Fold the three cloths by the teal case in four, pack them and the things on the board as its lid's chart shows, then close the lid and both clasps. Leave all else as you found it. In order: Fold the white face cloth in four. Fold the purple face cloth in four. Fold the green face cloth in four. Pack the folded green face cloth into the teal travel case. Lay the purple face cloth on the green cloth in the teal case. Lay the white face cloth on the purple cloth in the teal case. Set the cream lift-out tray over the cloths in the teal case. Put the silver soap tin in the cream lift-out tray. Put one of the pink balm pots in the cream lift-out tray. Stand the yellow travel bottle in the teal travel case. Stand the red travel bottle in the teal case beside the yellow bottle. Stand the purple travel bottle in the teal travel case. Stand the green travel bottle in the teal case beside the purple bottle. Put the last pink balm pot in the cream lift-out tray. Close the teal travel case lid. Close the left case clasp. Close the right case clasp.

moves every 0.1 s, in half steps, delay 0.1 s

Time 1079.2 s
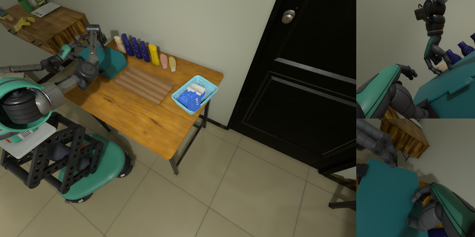C560 R355678500500600502455498590034t515521625i524570626m506569625r490540566l479539560e378639396 L321673489544562565465578448083t514504624i524406625m507406625r490460566l479461560e208651428

Rt504494501
L506500511t502488502
Rt503498500 Lt503488502
Rt502500500
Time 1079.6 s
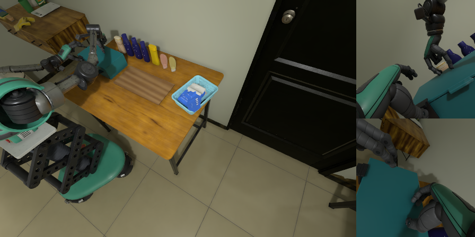C560 R355678500500600502455498590037t516517625i524570626m506569625r490540566l479539560e378638396 L321673490544562565465578448082t514503624i524406625m507406625r490460566l479461560e208651428

Rt502501500 L506502511t503487502
Rt501502500 Lt503486501
Rt501504500 L506502511
Rt501505500 L506502511t503485501
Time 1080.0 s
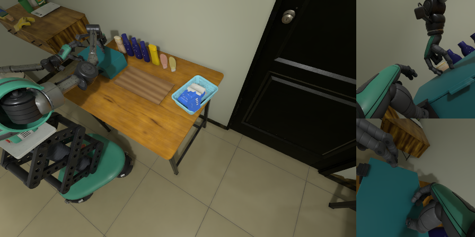C560 R355679499500600501456499590037t516518625i524570626m506569625r490540566l479539560e378638396 L321673490544563564465578448083t514503624i524406625m507406625r490460566l479461560e209651428

Rt501506500 L508500512t503484502
Rt501507500 L507500514
Rt501508500 L507502514t504483502
Rt500509500 L507502514t504482502
Rt500510500 Lt504481502
Rt500510499 Lt504480502
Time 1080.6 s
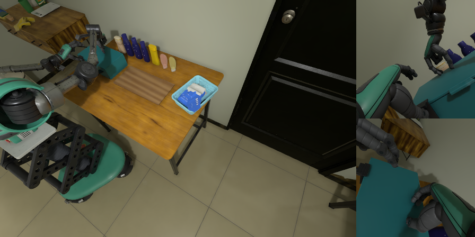C560 R355678499500600501456499590035t516519625i524570626m506569625r490540566l479539560e378639396 L322673490544563564465578448084t514504624i524406625m507406625r490460566l479461560e209651428

Rt500511499 Lt504479502
Rt501511498
Rt501511498 Lt506481501
Rt501511498 L509500510t506481501
